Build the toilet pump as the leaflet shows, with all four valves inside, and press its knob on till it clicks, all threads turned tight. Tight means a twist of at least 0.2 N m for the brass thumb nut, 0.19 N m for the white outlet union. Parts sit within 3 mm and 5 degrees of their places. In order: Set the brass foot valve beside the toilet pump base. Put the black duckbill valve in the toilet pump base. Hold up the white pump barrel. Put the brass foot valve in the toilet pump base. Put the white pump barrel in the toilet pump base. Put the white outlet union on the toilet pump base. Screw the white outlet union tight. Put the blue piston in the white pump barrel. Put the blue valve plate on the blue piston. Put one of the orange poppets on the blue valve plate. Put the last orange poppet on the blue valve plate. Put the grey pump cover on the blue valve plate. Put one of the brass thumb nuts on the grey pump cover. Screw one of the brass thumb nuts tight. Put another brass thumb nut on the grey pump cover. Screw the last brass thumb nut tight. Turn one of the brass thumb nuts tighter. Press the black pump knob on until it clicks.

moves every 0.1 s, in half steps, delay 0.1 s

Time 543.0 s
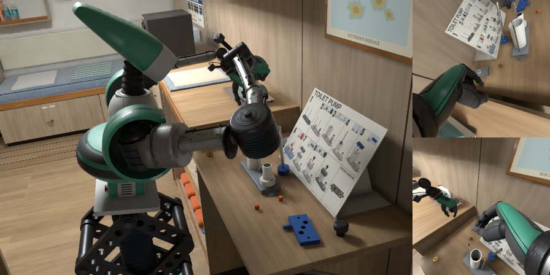C525 R527594567484581556579477556000t515541623i523551625m506552624r490543557l479541552e519586444 L527642637499600500421499562012t515472624i515434626m506456574r490460566l478461560e427601648

Rt501511496i499494498m499496498r500499501l500500501
Rt502513495i498493497m499495497r500500498l500501499
Rt501503499i500497499m500499500l500501498
Rt500499501i500499500m501502501
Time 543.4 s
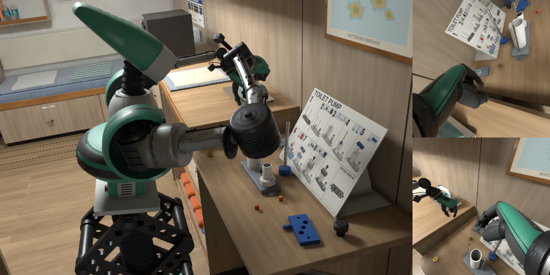C525 R527594567484581556579477556000t515543622i523550625m506551623r490542559l478541554e519586444 L527642637499600500421499562012t515472624i515434626m506456574r490460566l478461560e427601648

Rr499500500
Rr500500502l501499501
Rm500499500l501499502
Rm500499500
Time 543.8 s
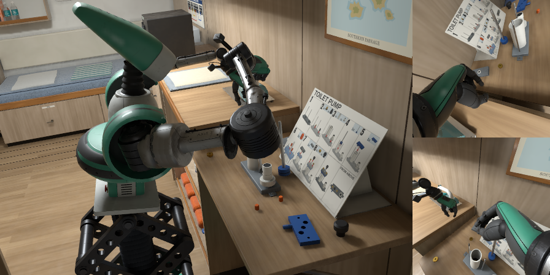C525 R527594567484581556579477556000t515541624i524551625m506553624r490542558l478541552e519586444 L527642637499600500421499562012t515472624i515434626m506456574r490460566l478461560e427601648

Rt501502499r500500501
Rl500500501
hold
hold
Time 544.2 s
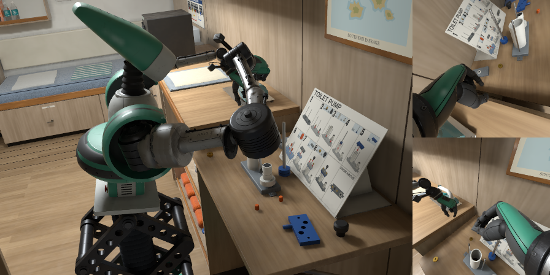C525 R527594567484581556579477556000t515541623i524551625m506552624r490542560l479540554e519586444 L527642637499600500421499562012t515472624i515434626m506456574r490460566l478461560e427601648

hold
hold
hold
R511512498492498499500t500501500r500499501
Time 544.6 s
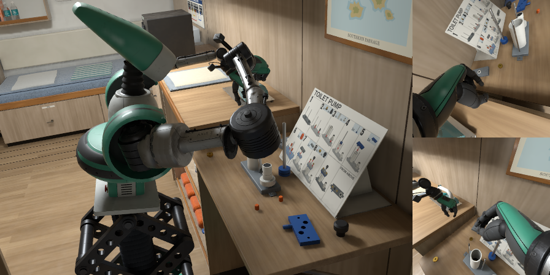C525 R527594567484581556579477556000t515541623i524551625m506552624r490542560l479540555e519586444 L527642637499600500421499562012t515472624i515434626m506456574r490460566l478461560e427601648

R525528496484496496500t500496501i500504501m500505501l500500501
R545548493475494493500t500488501i500513501m500512501r500500502l500500502
R559562490469492491500t500484501i501515501m500516501r500501504l500500503
R573572489466490487500i500515499m500513500l500500502
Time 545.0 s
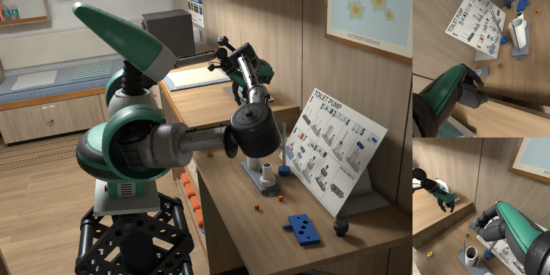C525 R534600566485588545577482561009t515535624i524558626m507560625r490541562l478540556e521586447 L527642637499600500421499562012t515472624i515434626m506456574r490460566l478461560e427601648

R577578488464490487500i500509499r500500502l500500502
R573578487463488484500t500497500r500499501e508502531
R564576488463488484500e507500533
R548570486468488484500r500499501l500499501e505504526
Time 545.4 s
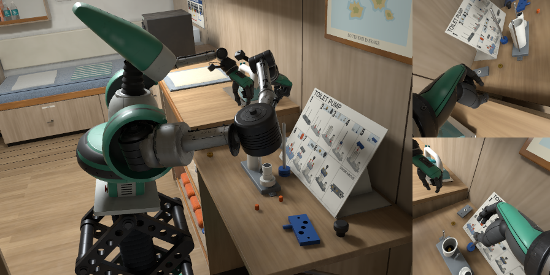C525 R547614563490596524571490569029t515525624i524569625m507569625r490542565l478540558e522588451 L527642637499600500421499562012t515472624i515434626m506456574r490460566l478461560e427601648

R533558487471490485500e504502523
R517534489481492489500r500499501
R507518494486494491500l501499501
hold
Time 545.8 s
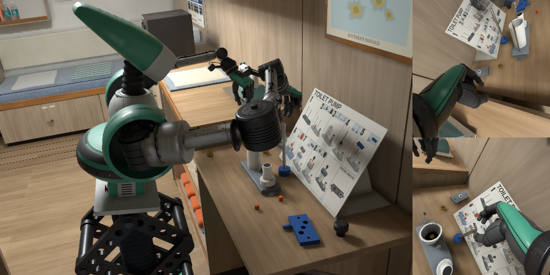C525 R555627560499600504565498576030t515524624i524570625m507570625r490540566l478539559e523588456 L527642637499600500421499562012t515472624i515434626m506456574r490460566l478461560e427601648

R498500499497498497500l501500500
R498498499498500499500
hold
hold
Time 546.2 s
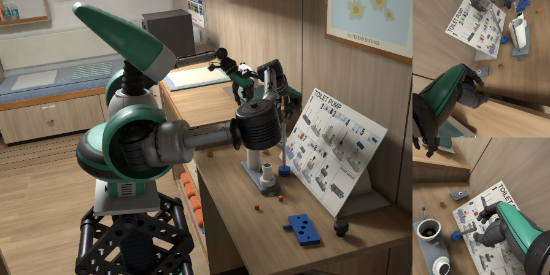C525 R555627560501600501564499577030t515524624i524570625m507570625r490540566l479539560e523588457 L527642637499600500421499562012t515472624i515434626m506456574r490460566l478461560e427601648

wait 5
R499500497
hold
hold
hold
